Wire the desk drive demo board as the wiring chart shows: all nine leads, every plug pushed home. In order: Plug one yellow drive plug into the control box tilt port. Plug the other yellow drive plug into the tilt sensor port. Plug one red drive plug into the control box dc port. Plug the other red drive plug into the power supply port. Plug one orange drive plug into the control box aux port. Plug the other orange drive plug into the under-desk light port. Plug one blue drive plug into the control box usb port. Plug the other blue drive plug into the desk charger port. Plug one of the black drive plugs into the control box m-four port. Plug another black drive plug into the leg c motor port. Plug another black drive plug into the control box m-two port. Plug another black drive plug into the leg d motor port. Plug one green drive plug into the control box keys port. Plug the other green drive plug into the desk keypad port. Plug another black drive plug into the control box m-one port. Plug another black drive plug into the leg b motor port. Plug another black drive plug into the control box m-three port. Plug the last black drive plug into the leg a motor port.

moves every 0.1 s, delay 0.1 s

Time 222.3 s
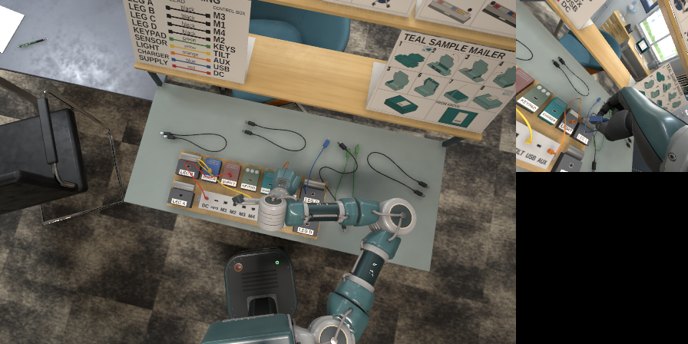C581 R513758276522597492522503598000t512538624i517558625m507545562r490543556l478542551e579717253

R478537465494501477500
R480547469494501476500
R484556475494501479500e422498514
R491561485495501483500
R496558494497501489500e460527500
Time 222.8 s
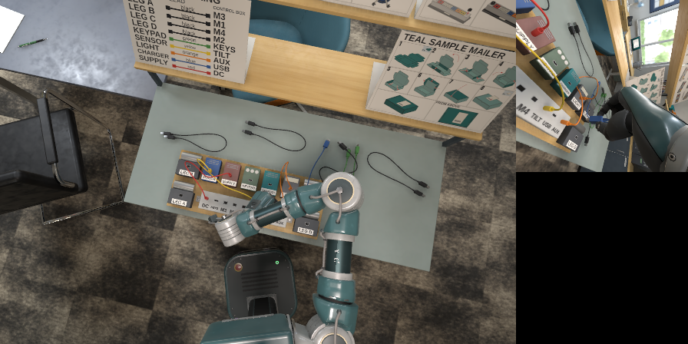C581 R505779260557580482525504597000t512538624i517558625m507545562r490543556l478542551e542704266

R499552497498500495500e477532497
R499537499e488523497
R499519498
hold
R499499499500500500500
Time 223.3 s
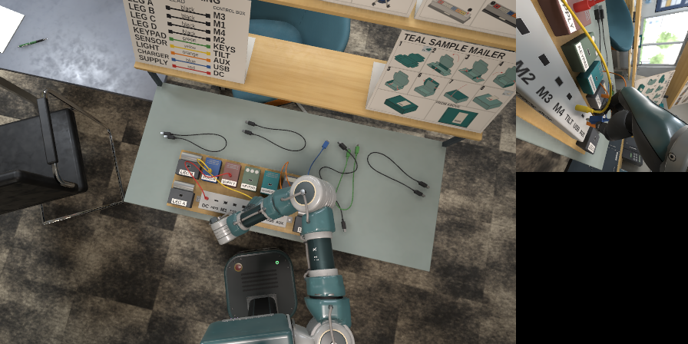C581 R504801259565573479526505596000t512538624i517558625m507545562r490543556l478542551e530717265

Rt506528487
hold
hold
hold
hold
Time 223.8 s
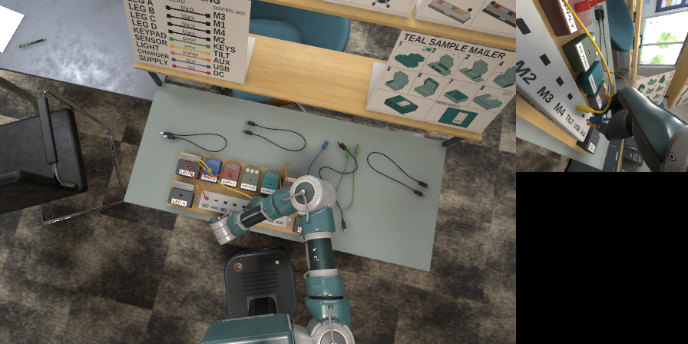C581 R504801259565573479526505596000t511539623i517558625m507545562r490543556l478542551e530717265

hold
R500499498505502499500
R500499498510503498500
R499500498512504498500
R499500498512505497500
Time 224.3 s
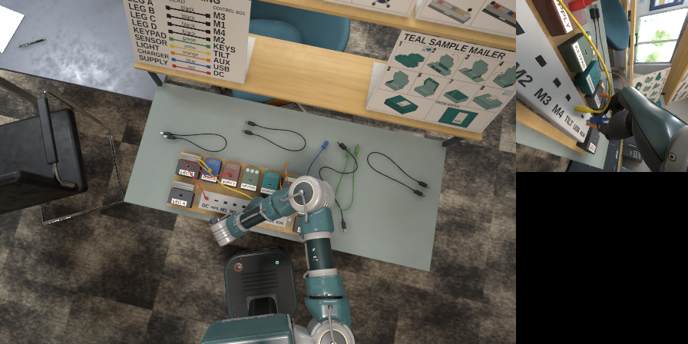C581 R505801259566573482528498596000t510539623i517558625m507545562r490543556l478542551e528718265

R499499498512505497500e484501498
R499499497512504497500e477493498
R499499497512504497500e475493497
R499499498511504497500e477496496
R499500499507503498500
